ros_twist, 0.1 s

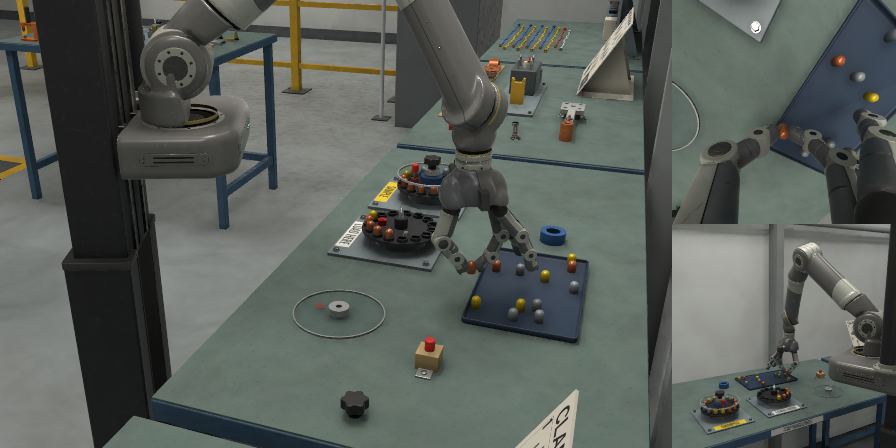R 571 -160 82, 6 0 -100, 99 13 6, 9, tips 0 -18 175, 30 99 175, 0 14 177, -30 96 175. Base. Camera 316 -1314 666, 1 91 -41, 100 -2 0

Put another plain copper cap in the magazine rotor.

twist: {linear: {x: -0.056, y: 0.095, z: 0.009}, angular: {x: 0.00, y: 0.00, z: -0.71}}
gripper: {position: 0.000}
thumb: {thumb_x: 0.000, thumb_y: -0.010, thumb_z: 0.000}
index: {index_x: 0.000, index_y: 0.000, index_z: 0.000}
middle: {middle_x: 0.000, middle_y: 0.000, middle_z: 0.000}
ring: {ring_x: 0.000, ring_y: -0.011, ring_z: 0.009}
cmd_vel: {linear: {x: 0.000, y: 0.000}, angular: {z: 0.00}}
